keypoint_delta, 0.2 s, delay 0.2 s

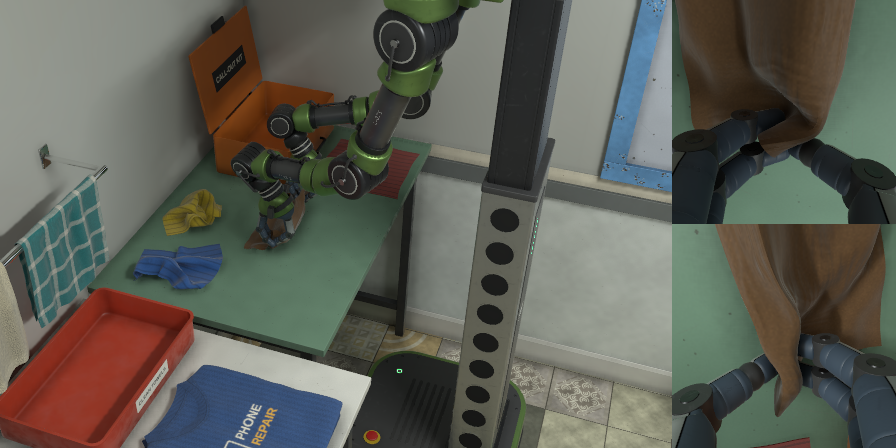R -77 1367 1922, -7 100 2, -94 -7 34, 0, tips 0 -7 142, 12 9 145, -12 8 145. L -145 1366 1728, -7 100 2, 94 7 -34, 0, tips 0 4 141, 12 -8 145, -12 -1 142. Base. Camera 1401, 1 60 80, 100 -1 0

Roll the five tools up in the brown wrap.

R505485499490501503490499503t500517491i500484493m500485493 L503486499492499504493498504t500485491i500517492m500508496 B500500500
